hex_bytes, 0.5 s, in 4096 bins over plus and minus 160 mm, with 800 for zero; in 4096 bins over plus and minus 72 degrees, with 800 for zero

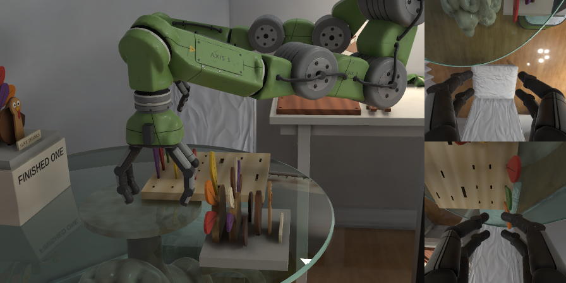R -131 447 1672, 12 96 26, -99 8 15, 20, tips 18 -18 147, 18 18 147, -18 18 147, -18 -18 147. L -105 392 888, 0 100 0, 99 1 -15, 79, tips 18 48 147, 18 -47 147, -18 -47 147, -18 47 147. Base. Camera 651, -1 32 95, 100 3 0

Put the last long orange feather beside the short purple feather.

64A98195E8097BF7FDD7D8008008008008008008008008008008008008058017FC8008008005E1800800800800800800800800800800800800800800800
